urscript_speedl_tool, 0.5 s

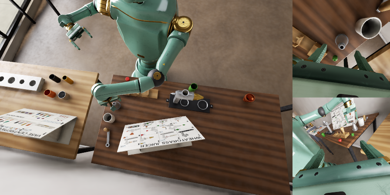R -472 771 644, 67 18 -72, -74 21 -64, 110. L -261 839 227, 0 100 1, -94 1 -35, 85. Base. Camera 949, -5 96 29, 100 5 0

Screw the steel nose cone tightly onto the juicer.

speedl(in_tool([0.000, 0.000, 0.000, 0.00, 0.00, 0.00]), a=5) # right
rq_move(0) # right
speedl(in_tool([0.001, 0.003, 0.046, 0.00, 0.00, 0.00]), a=5) # left
rq_move(58) # left
set_base([0.000, 0.000, 0.000])
